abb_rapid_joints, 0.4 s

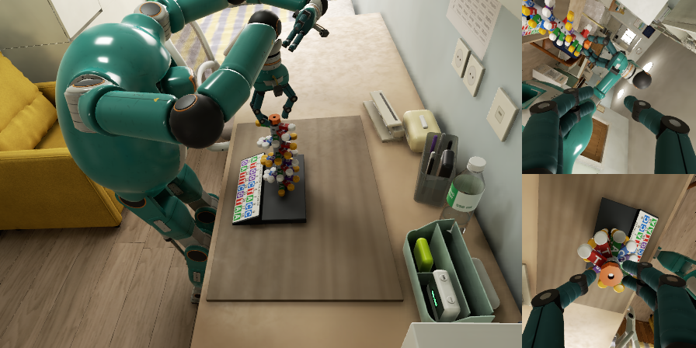R joints 97 55 -65 107 100 -97 -125, 423 -117 1046, 0 0 -100, -94 -33 0, 35, tips 0 -26 146, 12 26 147, -12 26 147. L joints 85 64 -79 71 7 86 -70, 478 132 1145, -35 -94 0, 47 -17 87, 40, tips 0 29 145, 12 -28 147, -12 -28 146. Torso joints 478. Base. Camera 498 -885 1588, -13 71 -69, 99 6 -13
T_ROB_R: MoveAbsJ [96.6,55.1,-65.0,107.2,100.1,-96.7,-125.4], vmax, fine, tool0;
T_ROB_R: g_MoveTo 34.7;
T_ROB_R: Set_thumb [0.0,-26.0,145.6];
T_ROB_R: Set_index [11.5,25.9,146.8];
T_ROB_R: Set_middle [-11.5,25.7,146.5];
T_ROB_L: MoveAbsJ [85.0,63.7,-79.4,70.7,7.0,85.8,-70.4], vmax, fine, tool0;
T_ROB_L: g_MoveTo 39.7;
T_ROB_L: Set_thumb [0.0,28.9,145.5];
T_ROB_L: Set_index [11.5,-28.2,146.8];
T_ROB_L: Set_middle [-11.5,-27.5,146.4];
Set_torso [477.8];
Set_base [0.0,0.0,0.0];

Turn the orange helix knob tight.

T_ROB_R: MoveAbsJ [96.6,55.1,-65.0,107.1,100.1,-96.7,-125.5], vmax, fine, tool0;
T_ROB_R: g_MoveTo 24.5;
T_ROB_R: Set_thumb [0.0,-21.0,145.6];
T_ROB_R: Set_index [11.5,19.9,146.8];
T_ROB_R: Set_middle [-11.5,20.7,146.5];
T_ROB_L: g_MoveTo 39.9;
T_ROB_L: Set_thumb [0.0,28.5,145.4];
T_ROB_L: Set_middle [-11.5,-28.1,146.3];
